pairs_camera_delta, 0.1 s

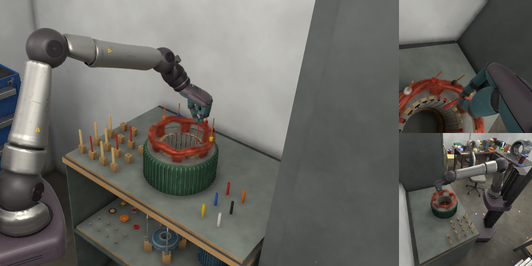R 1 -44 1405, -2 85 53, 100 6 -6, 0, tips 15 39 124, 17 51 126, 6 45 63, -10 43 56, -22 42 51. Base. Camera 951, 7 -84 -54

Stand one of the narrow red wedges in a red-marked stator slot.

position x=+9 y=+4 z=-1 rotation rx=+3.0 ry=+1.1 rz=-1.3 thumb thumb_x=+3 thumb_y=+12 thumb_z=-4 index index_x=+2 index_y=-11 index_z=-5 middle middle_x=+0 middle_y=+0 middle_z=+1 ring ring_x=+0 ring_y=+0 ring_z=+0 little little_x=+0 little_y=+0 little_z=+0
